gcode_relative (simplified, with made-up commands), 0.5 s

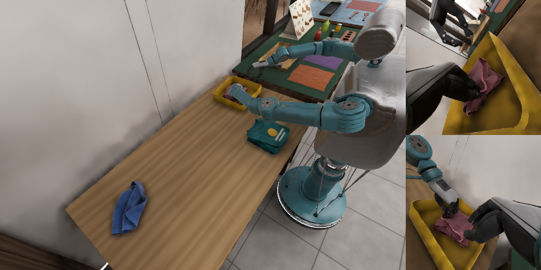R 640 -117 928, 17 34 -92, 88 37 29, 21, tips 15 28 124, 21 64 126, 4 64 125. L 692 1 841, 34 -18 -92, -27 92 -27, 0, tips 13 -38 125, 21 -51 126, 4 -48 124. Base. Camera 126 972 1719, 45 -49 -75, -78 -62 -7

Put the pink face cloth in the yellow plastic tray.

T1 G91 G1 X0.0 Y0.0 Z0.0 A0.0 B0.0 C0.0 S20.6
T2 G91 G1 X-7.3 Y-6.5 Z6.8 A0.5 B1.8 C1.8 S0.0
